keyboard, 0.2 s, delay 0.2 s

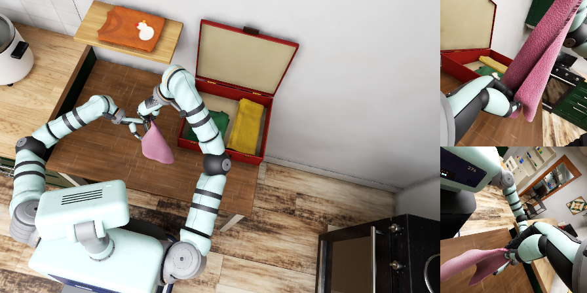R -125 858 445, -2 100 5, -96 -1 -29, 0, tips 12 32 105, 19 43 106, 4 39 104. L -168 1061 454, 38 44 -81, -88 -10 -47, 0, tips 13 -40 101, 15 -47 104, 4 -41 103. Base. Camera 2036, 11 92 38, 99 -12 0

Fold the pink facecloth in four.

-
